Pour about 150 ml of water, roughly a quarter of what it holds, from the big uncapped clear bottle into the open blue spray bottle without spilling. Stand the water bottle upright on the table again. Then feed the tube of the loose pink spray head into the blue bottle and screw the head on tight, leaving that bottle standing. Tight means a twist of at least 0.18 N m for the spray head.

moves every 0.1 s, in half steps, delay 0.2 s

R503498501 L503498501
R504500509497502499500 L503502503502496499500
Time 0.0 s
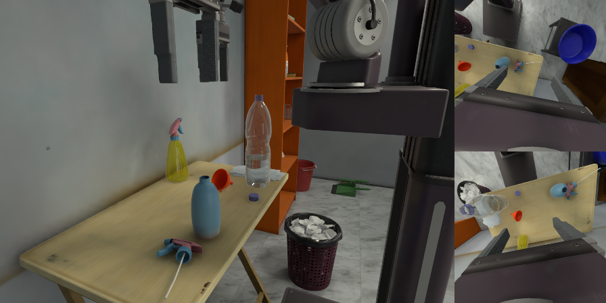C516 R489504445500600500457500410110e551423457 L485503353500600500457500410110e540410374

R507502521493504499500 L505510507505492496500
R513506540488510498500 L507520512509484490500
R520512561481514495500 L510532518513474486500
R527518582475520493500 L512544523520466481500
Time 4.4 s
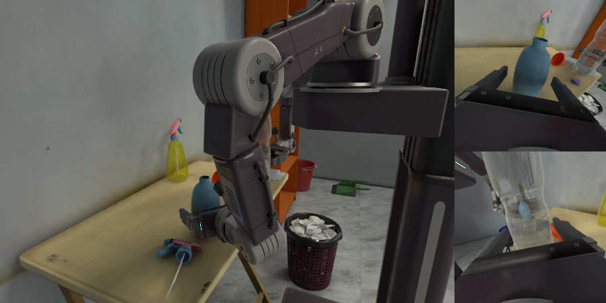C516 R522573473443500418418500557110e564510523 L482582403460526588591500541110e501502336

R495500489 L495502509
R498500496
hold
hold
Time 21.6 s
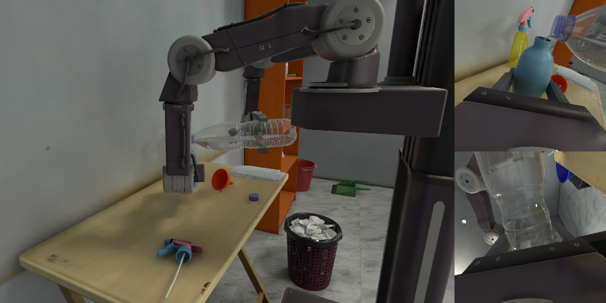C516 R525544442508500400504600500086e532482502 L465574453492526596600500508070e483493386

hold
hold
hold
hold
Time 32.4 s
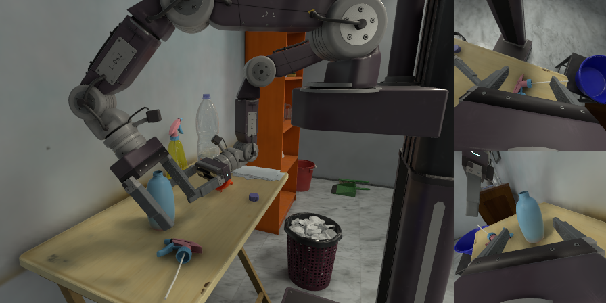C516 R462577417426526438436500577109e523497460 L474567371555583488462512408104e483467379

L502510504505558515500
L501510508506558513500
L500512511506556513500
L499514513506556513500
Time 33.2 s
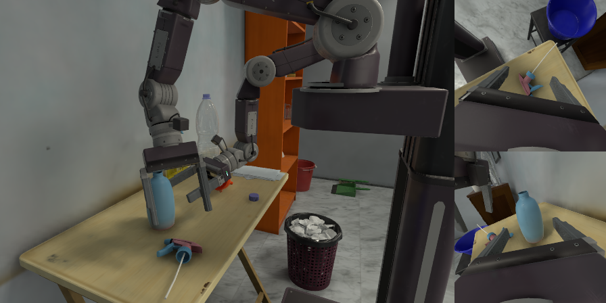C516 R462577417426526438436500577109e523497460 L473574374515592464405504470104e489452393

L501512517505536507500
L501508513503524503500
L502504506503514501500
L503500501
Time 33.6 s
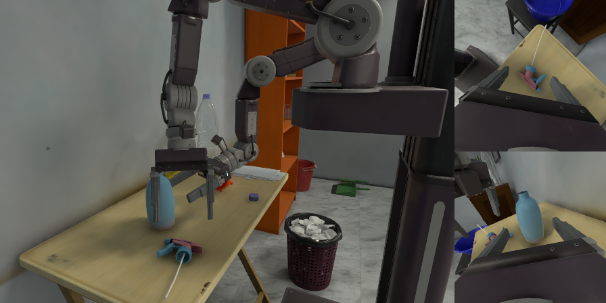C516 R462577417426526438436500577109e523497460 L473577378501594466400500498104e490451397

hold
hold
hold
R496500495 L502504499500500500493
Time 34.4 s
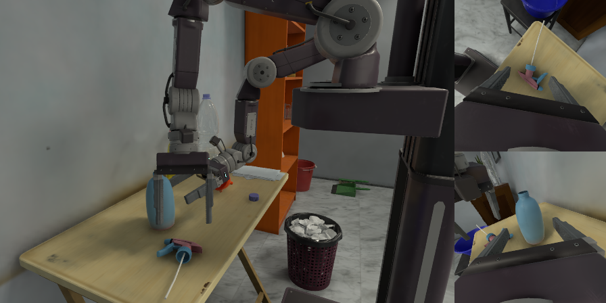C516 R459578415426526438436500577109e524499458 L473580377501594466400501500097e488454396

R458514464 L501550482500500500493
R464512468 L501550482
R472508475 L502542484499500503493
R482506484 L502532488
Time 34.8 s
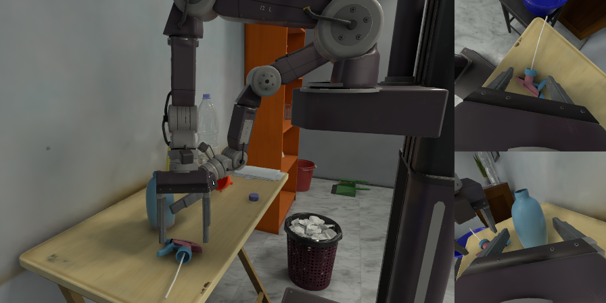C516 R450582407426525438436500577109e527506454 L473591373501594467400501500083e485464393

R491502493 L501522493500502500493
R497500497 L502516495
L504516494500500500493
L501504497
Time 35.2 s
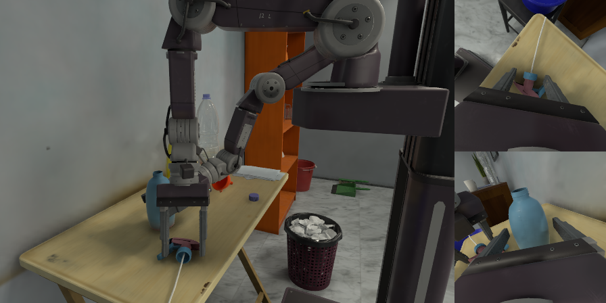C516 R447583405426526438436500577109e528509453 L473596371500594467400500501069e483469392

L503498501500500500493
hold
L503496501500500500493
hold
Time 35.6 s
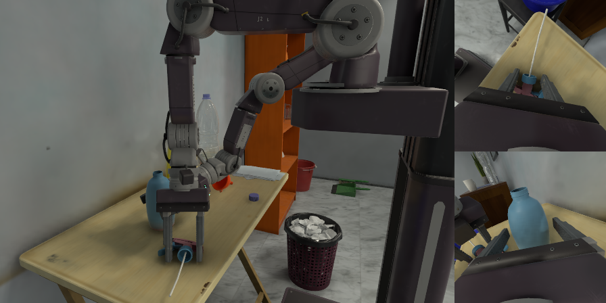C516 R447583405426526438436500577109e528509452 L473597371500594467400500500055e483470392

hold
hold
R503498501
hold
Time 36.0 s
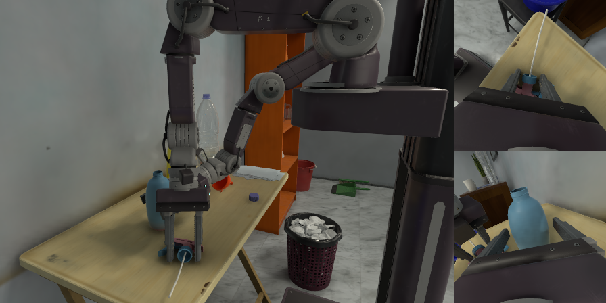C516 R447583405426526438436500577109e528509452 L473597371500594467400500500048e483470392

R503498501500500500493 L503498501500500500493
hold
L502498499500500500493
hold
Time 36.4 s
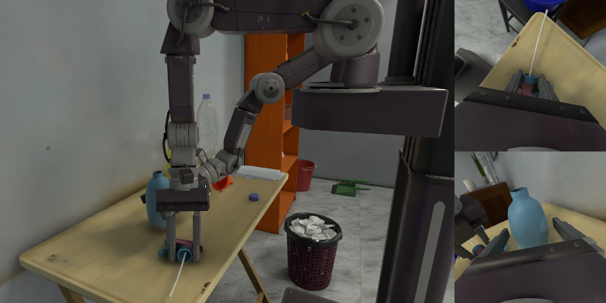C516 R447583405426526438436500577109e528509453 L473597371500594467400500500034e483470392

L503498501498500501493
hold
R503498501500500500493 L503498501500500500500
hold
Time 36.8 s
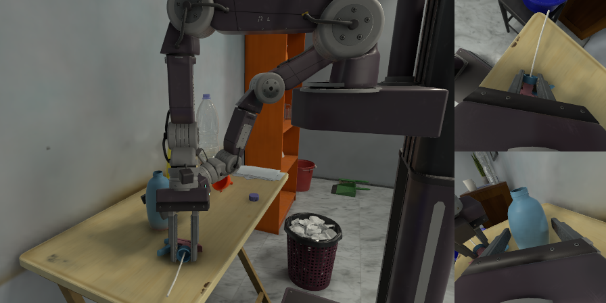C516 R447583405426526438436500577095e528509452 L473597371500594466400500500032e483470392

R503498501500500500493 L502498499500500500493
L503498501500500500504
R503496501500500500493
hold
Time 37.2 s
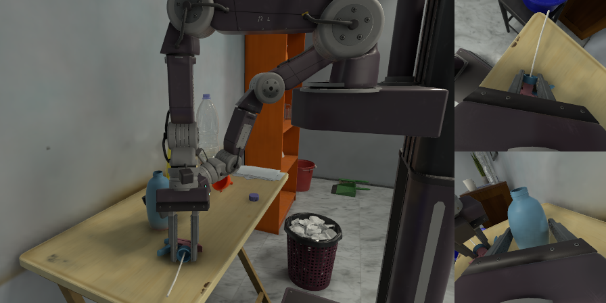C516 R447583405426526438436500577081e528509453 L473597371500594467400500500031e483470392

R502498499500500500493
hold
R503498501500500500493
hold
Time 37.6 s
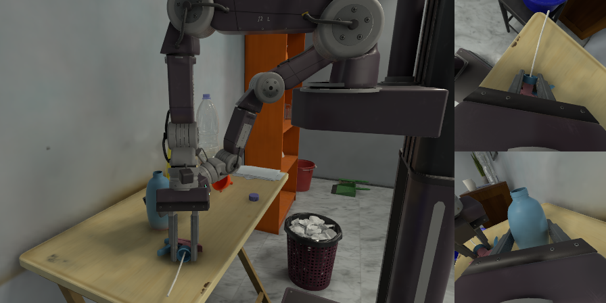C516 R447583405426526438436500577074e528509452 L473597371500594467400500500032e483470392

R503498501500500500493
hold
hold
hold
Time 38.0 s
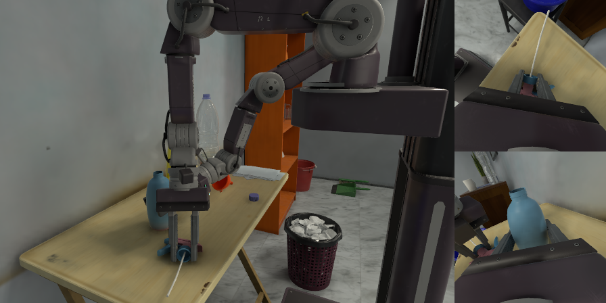C516 R447583405426526438436500577068e528509452 L473597371500594467400500500032e483470392

R503498501501500502493
R503498501501500502504
hold
R501498502500500500500
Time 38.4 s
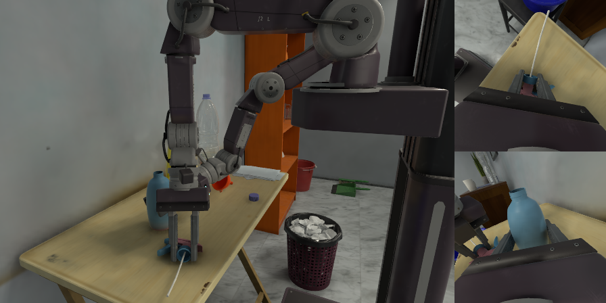C516 R447583405426526438436500577068e528509452 L473597371500594467400500500032e483470392

hold
hold
hold
hold
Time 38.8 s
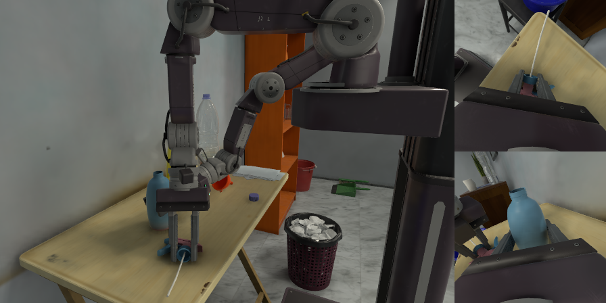C516 R447583405426526438436500577068e528509453 L473597371500594467400500500032e483470392

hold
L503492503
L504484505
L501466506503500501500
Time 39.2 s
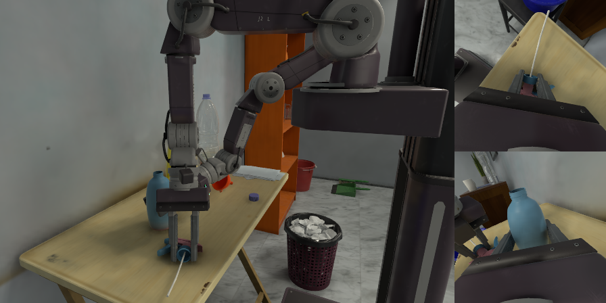C516 R447583405426526438436500577068e528509453 L473596371500594467400500500032e483469392

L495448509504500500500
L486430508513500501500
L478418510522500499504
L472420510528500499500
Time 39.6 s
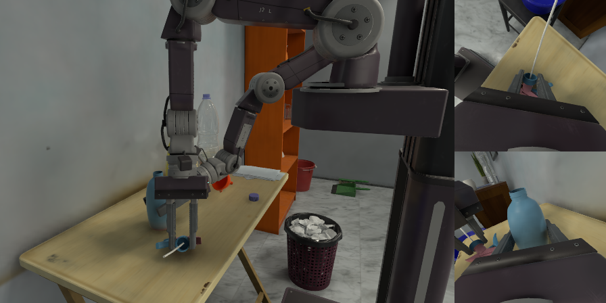C516 R447583405426526438436500577068e528509453 L471586373499596471400500501033e486459390

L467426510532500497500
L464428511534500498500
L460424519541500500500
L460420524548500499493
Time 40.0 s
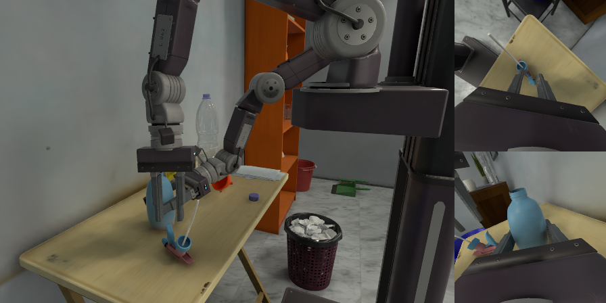C516 R447583405426526438436500577068e528509453 L464570374500600492400500500026e491444380

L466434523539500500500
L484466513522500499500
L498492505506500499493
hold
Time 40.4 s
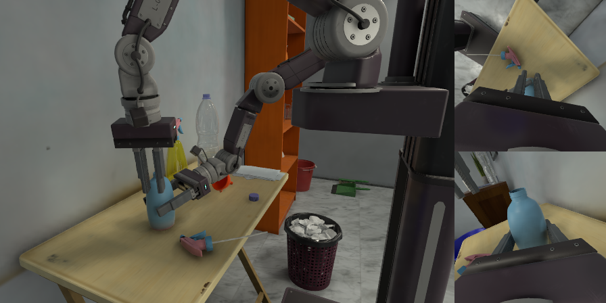C516 R447583405426526438436500577068e528509453 L458558378501599516400501501019e495439372

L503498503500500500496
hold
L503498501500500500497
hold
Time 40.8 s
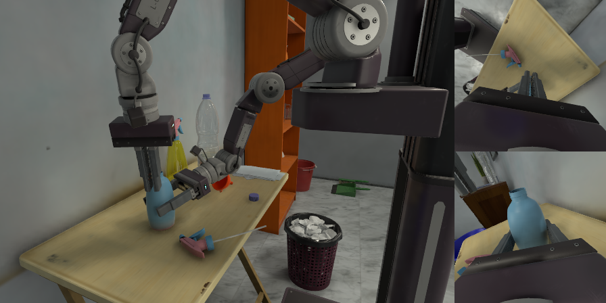C516 R447583405426526438436500577068e528509453 L458558378501599516400501501007e495439372

L503498501500500500540
L504500500499496498540
L507504501497488497540
L513510501494478496531
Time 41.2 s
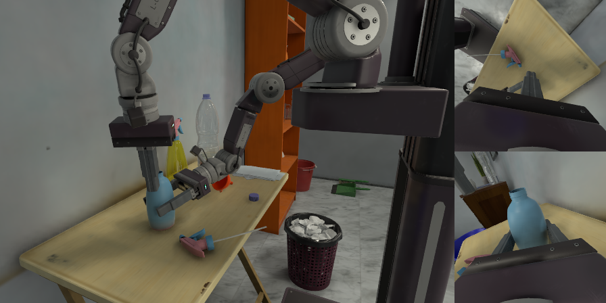C516 R447583405426526438436500577068e528509453 L458558378501599516400501499013e495439372

L519514503492466492500
L525520502491454489500
L527524502487448486500
L529526503487444486500
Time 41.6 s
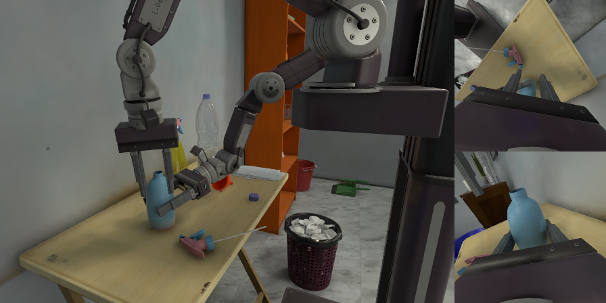C516 R447583405426526438436500577068e528509453 L461562378504599512403506476044e494441374

L529526503487442486500
L532524504487442484500
L532524504487442484500
L530526504487442486500
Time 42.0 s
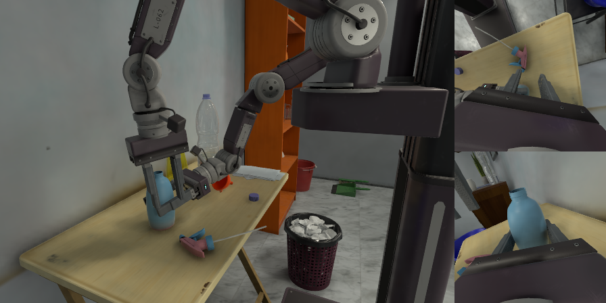C516 R447583405426526438436500577068e528509453 L467568379511599506423512438044e491444377

L530526504487442486500
L530526504487442484500
L530524504487442484500
L532526504487442486500
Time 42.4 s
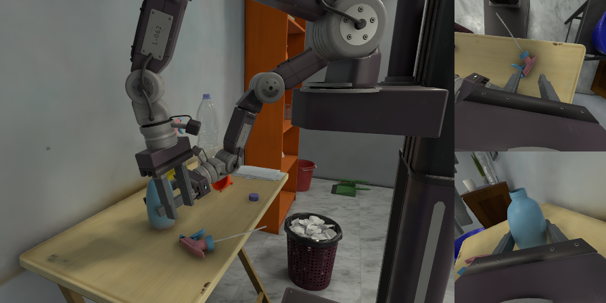C516 R447583405426526438436500577068e528509453 L474574380522597503462511408044e488450378

L531526506487442486500
L531528506487446486500
L529530507488452488500
L528538505492462491500
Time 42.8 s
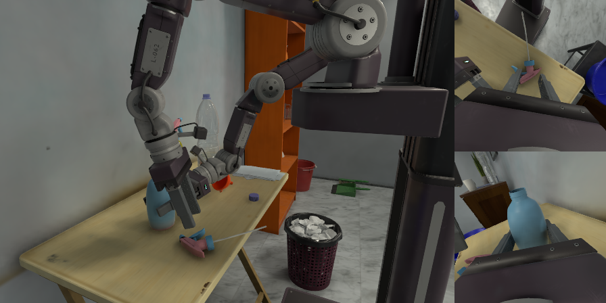C516 R447583405426526438436500577068e528509453 L479580381530595504498505400044e486457378

L527546506496474495500
L526548504497486497500
L524548505
L519542505
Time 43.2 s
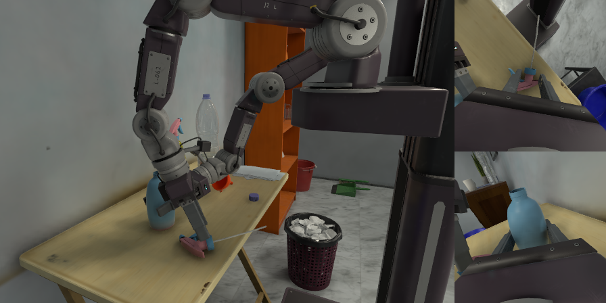C516 R447583405426526438436500577068e528509453 L485589382534594507519500402044e483465378

L512532503501500502500
L507518501
L507510501
hold
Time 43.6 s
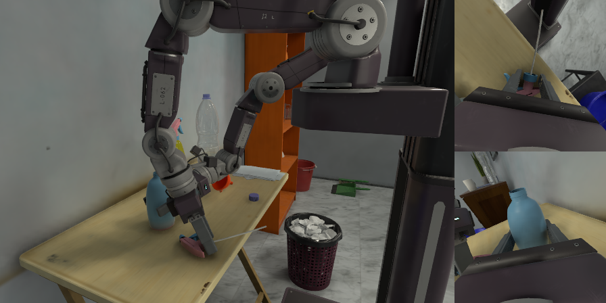C516 R447583405426526438436500577068e528509453 L487597382534594507520500402044e482471378

L503500501
hold
hold
L503498501500500500460
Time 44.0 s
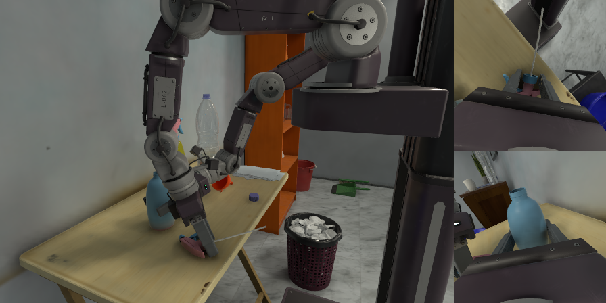C516 R447583405426526438436500577068e528509453 L488597382534594507520500402044e482472378

L503498501500500500460
L500498500500500500460
L500498500500500500490
L503498501500500500490
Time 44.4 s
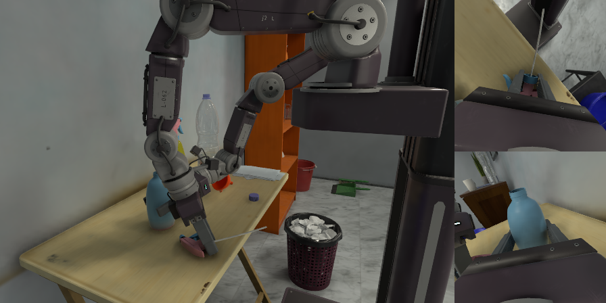C516 R447583405426526438436500577068e528509453 L488597382534594507520500402031e482472378

L503498501500500500490
L503498501
hold
hold
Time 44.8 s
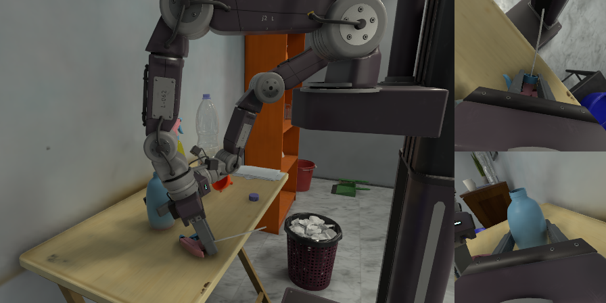C516 R447583405426526438436500577068e528509453 L488597382534594507520500402031e482472378

hold
hold
L500492500
L497484499
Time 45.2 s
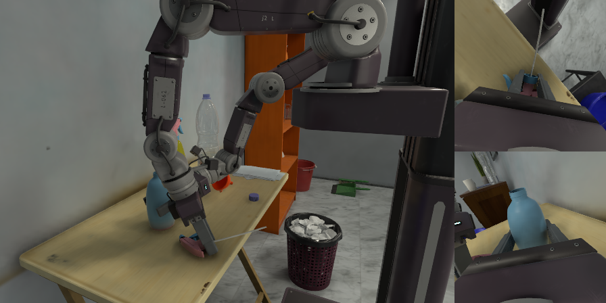C516 R447583405426526438436500577068e528509453 L488597382534594507520500402031e482472378

L496468500501502502500
L493452503502504506500
L486434508507508510500
L481424511513512514500
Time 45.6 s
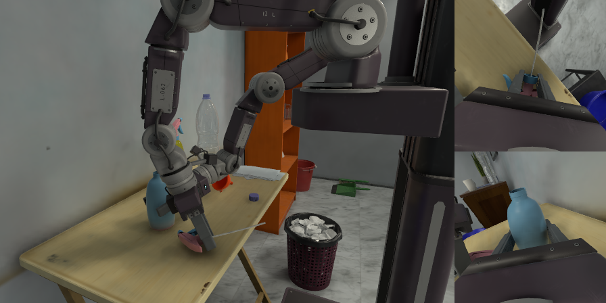C516 R447583405426526438436500577068e528509453 L486591382532594507518501402031e483466378

L478420514518518523500
L474420520523524527500
L471422523526528530500
L470424526529528531500
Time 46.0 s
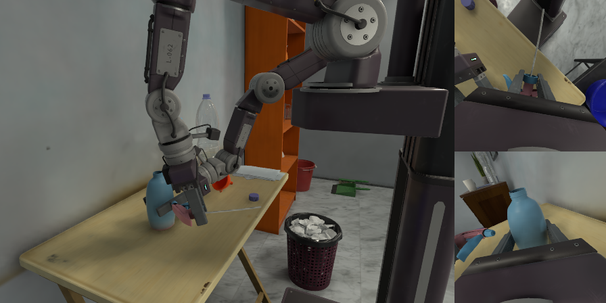C516 R447583405426526438436500577068e528509453 L480573386516597517501517401031e489448376

L470428526528528534500
L470430526528528534500
L472432525527528532500
L470436526528528534500
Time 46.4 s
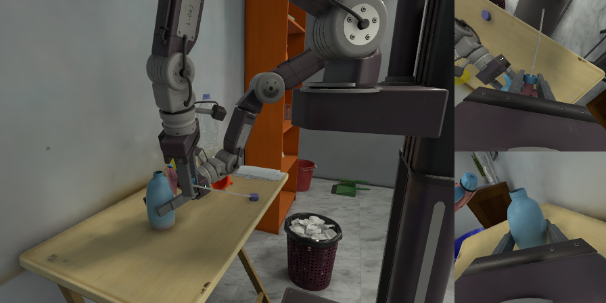C516 R447583405426526438436500577068e528509453 L475560390500595532479531407031e498436372

L470438526528528534500
L472440527528528534500
L472442527528530534500
L472446527528530534500
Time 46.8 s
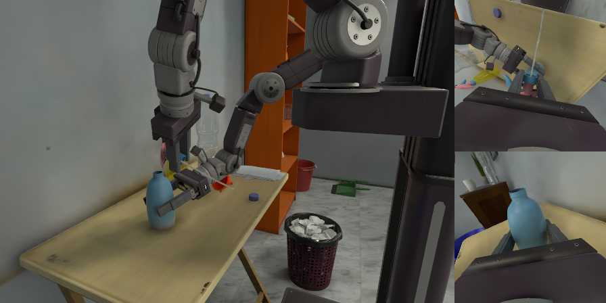C516 R447583405426526438436500577068e528509453 L468547396487585550452539421031e503431368

L474450526529528533500
L476452526529528533500
L476454526528528534500
L478456525528528534500
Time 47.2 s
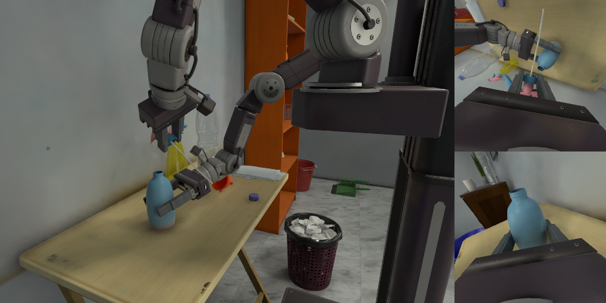C516 R447583405426526438436500577068e528509453 L461535402481567572425537445031e503432363

L478460525528528534500
L478464525528528534500
L480466524528526534500
L482470523528526534500
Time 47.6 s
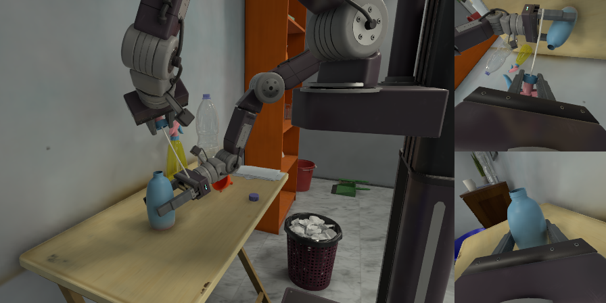C516 R447583405426526438436500577068e528509453 L457528406483550585410527466031e499439359

L482474523527526532500
L484480522526526530500
L487486516522520525500
L492494512515514520500
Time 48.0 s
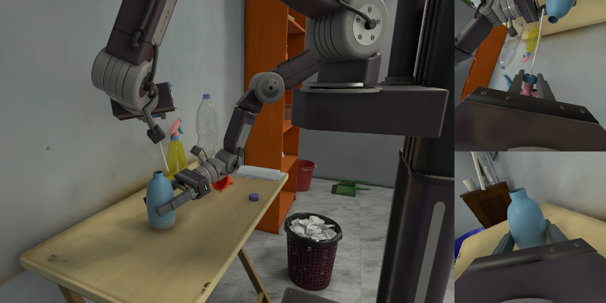C516 R447583405426526438436500577068e528509453 L452522411493527596401507491031e492450358

L495500509509508511500
L498502505505504507500
hold
hold
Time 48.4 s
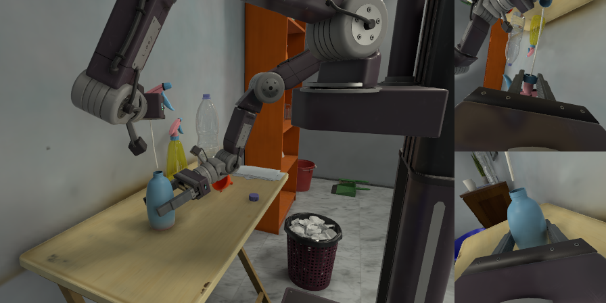C516 R447583405426526438436500577068e528509453 L450522412497521598400500497031e489457358

hold
L503502501
L503506501
L505510502
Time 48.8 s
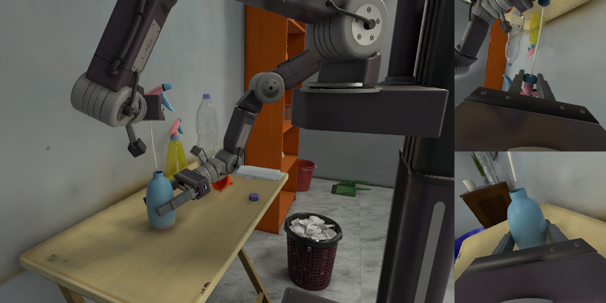C516 R447583405426526438436500577068e528509453 L450523412496521598400500496031e489457358

L505516502
L504526500
L504536500
L504546500
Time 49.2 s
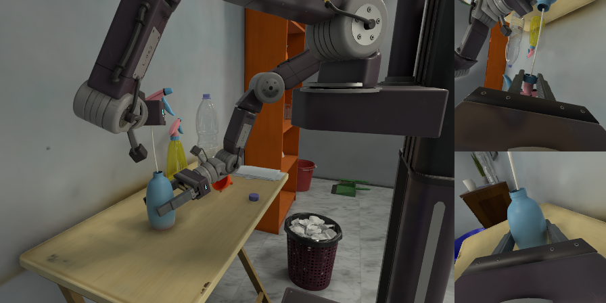C516 R447583405426526438436500577068e528509453 L451527412497521598400500497031e488460358

L507554501
L507558501
L508560499
L508560499
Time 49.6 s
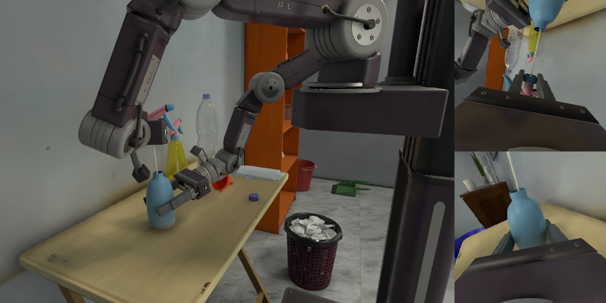C516 R447583405426526438436500577068e528509453 L451538412497520598400500497031e486470357

L507558501
L507552501
L506542499
L504528500
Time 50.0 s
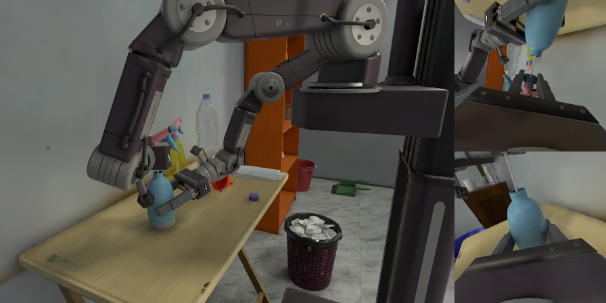C516 R447583405426526438436500577068e528509453 L452551412497520598400500497031e485482356

L504518500
L503508501
hold
hold
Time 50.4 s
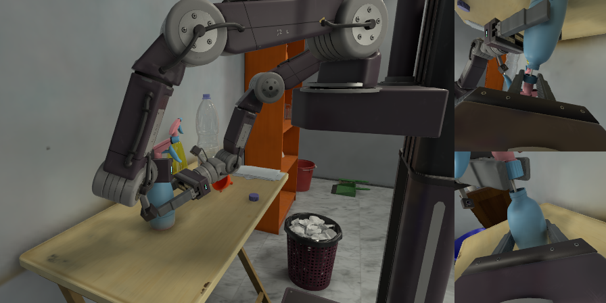C516 R447583405426526438436500577068e528509453 L453555412497521598400500496031e485486356

hold
L503500501
L501504502
L499508503
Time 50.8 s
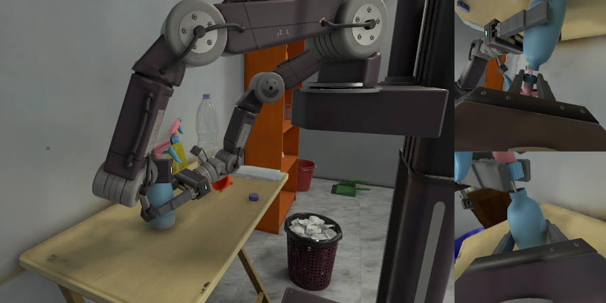C516 R447583405426526438436500577068e528509453 L453556412497521598400500496031e485486356

L499508503
L501508502
L503506501
L503506501
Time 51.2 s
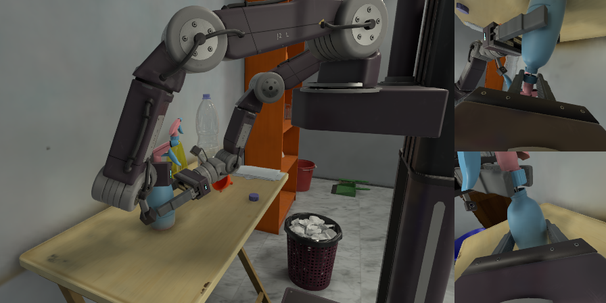C516 R447583405426526438436500577068e528509453 L452558412497521598400500497031e486489356

L503508501
L503508501
L503506501
L503506501
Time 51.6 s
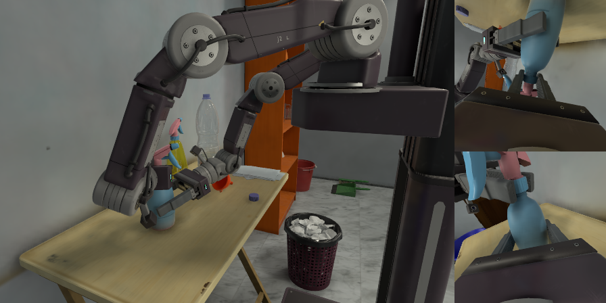C516 R447583405426526438436500577068e528509453 L452560413497521598400500497031e486491357

L503508501
L503498501
hold
hold
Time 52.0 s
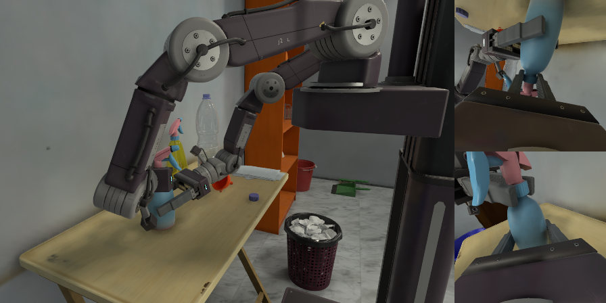C516 R447583405426526438436500577068e528509453 L452560412496521598400499496031e486492357

hold
hold
hold
L503498501500500500523
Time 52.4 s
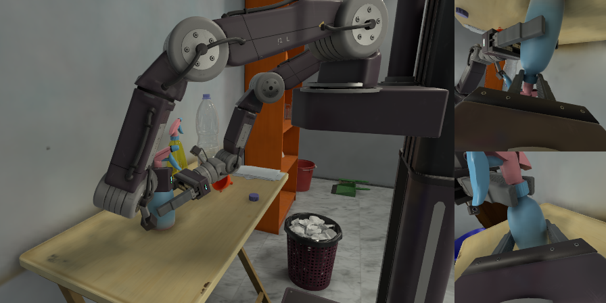C516 R447583405426526438436500577068e528509453 L452560412496521598400500496031e486491357

hold
hold
hold
hold
